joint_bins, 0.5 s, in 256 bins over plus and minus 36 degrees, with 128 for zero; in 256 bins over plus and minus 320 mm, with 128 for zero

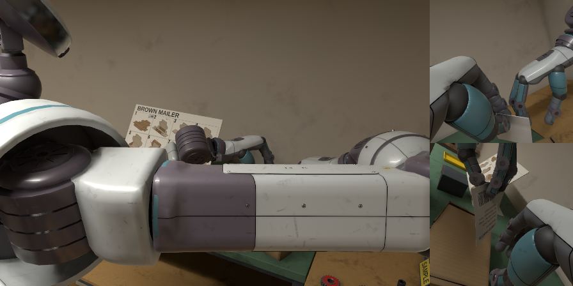R joints -56 122 69 89 145 -44 -71, 770 -248 985, 8 26 -96, 29 92 28, 31, tips 21 32 153, 30 84 155, 6 83 154. L joints 61 10 -44 121 -1 -72 49, 711 -158 1054, 48 -41 -78, -82 10 -56, 0, tips 21 -48 153, 30 -61 154, 6 -61 153. Torso joints 448. Base. Camera -109 -595 1470, 74 58 -34, 62 -78 3

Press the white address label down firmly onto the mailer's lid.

128 128 128 128 128 128 128 67 128 128 128 128 128 128 128 128 128 134 138 116 117 127 141 144 0 128 128 128 128 128 128 128 128 128 128 128 128 128
